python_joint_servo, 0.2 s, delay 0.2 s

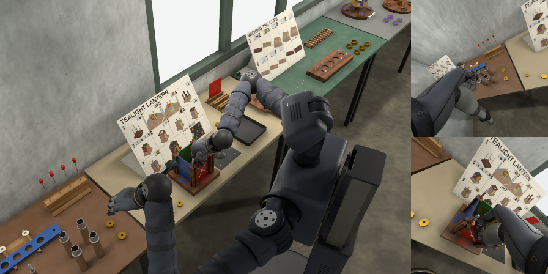R joints 95 30 -98 127 56 -99 114, 452 -80 134, 0 0 -100, 95 -30 0, 0, tips 15 39 123, 24 52 126, 6 52 125, -10 40 62, -21 40 55. L joints 67 64 -18 120 76 -113 38, 443 343 347, 0 0 -100, -100 0 0, 96, tips 15 12 123, 21 -106 124, 4 -106 125, -13 -107 122, -28 -104 102. Torso joints 607. Base. Camera -26 826 1287, 32 -64 -70, -90 -45 0
right.servo_j([1.650, 0.517, -1.713, 2.213, 0.981, -1.721, 1.992])
right.gripper.move(0.000)
right.move_thumb(0.015, 0.039, 0.123)
right.move_index(0.024, 0.052, 0.126)
right.move_middle(0.006, 0.052, 0.125)
right.move_ring(-0.010, 0.040, 0.062)
right.move_little(-0.021, 0.040, 0.055)
left.servo_j([1.164, 1.111, -0.314, 2.086, 1.328, -1.973, 0.656])
left.gripper.move(0.096)
left.move_thumb(0.015, 0.012, 0.123)
left.move_index(0.021, -0.106, 0.124)
left.move_middle(0.004, -0.106, 0.125)
left.move_ring(-0.013, -0.107, 0.122)
left.move_little(-0.028, -0.104, 0.102)
torso.move(0.607)
base.move(0.000, 0.000, 0.000)

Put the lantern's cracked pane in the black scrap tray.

right.servo_j([1.662, 0.515, -1.696, 2.215, 1.002, -1.732, 1.986])
right.move_thumb(0.017, 0.057, 0.116)
right.move_index(0.021, 0.041, 0.121)
right.move_middle(0.006, 0.043, 0.120)
right.move_ring(-0.010, 0.041, 0.057)
right.move_little(-0.021, 0.041, 0.052)
left.servo_j([1.163, 1.113, -0.312, 2.088, 1.331, -1.972, 0.657])
